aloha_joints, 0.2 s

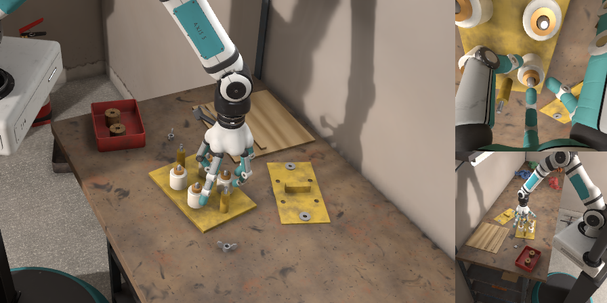R joints -9 41 107 0 32 13, 562 80 61, 0 0 -100, 100 -6 0, 45, tips 0 -31 146, 107 -35 134, 18 25 146, -18 25 146, -108 -35 133. Torso joints 749. Base. Camera 583 -946 948, -2 78 -62, 100 7 7
[-0.158, 0.716, 1.873, -0.005, 0.552, 0.223, 0.29, 0.000, -0.031, 0.146, 0.107, -0.035, 0.134, 0.018, 0.025, 0.146, -0.018, 0.025, 0.146, -0.108, -0.035, 0.133, 0.749, 0.000, 0.000, 0.000]

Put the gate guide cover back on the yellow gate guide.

[-0.159, 0.684, 1.806, -0.005, 0.652, 0.414, 0.29, 0.000, -0.031, 0.146, 0.112, -0.036, 0.130, 0.018, 0.024, 0.146, -0.018, 0.025, 0.146, -0.113, -0.036, 0.130, 0.749, 0.000, 0.000, 0.000]
